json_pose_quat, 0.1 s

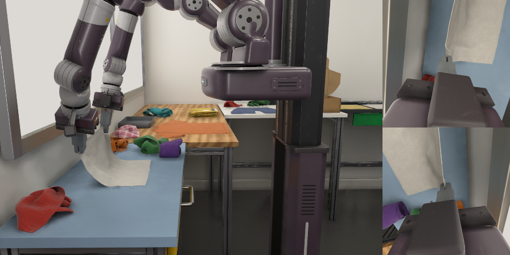R 488 -90 921, 16 23 -96, 99 0 17, 2. L 491 141 920, 15 -47 -87, -99 -1 -17, 2. Base. Camera 183 993 1136, 0 -98 -19, -100 0 -1
{"right": {"position": [0.488, -0.090, 0.921], "rotation": [0.021, -0.693, -0.707, -0.139], "gripper": 0.002}, "left": {"position": [0.491, 0.141, 0.920], "rotation": [0.111, 0.671, -0.696, 0.229], "gripper": 0.002}, "base": [0.000, 0.000, 0.000]}

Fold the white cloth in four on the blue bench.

{"right": {"position": [0.483, -0.091, 0.920], "rotation": [0.013, -0.692, -0.708, -0.141], "gripper": 0.003}, "left": {"position": [0.485, 0.140, 0.919], "rotation": [0.112, 0.664, -0.707, 0.218], "gripper": 0.003}}
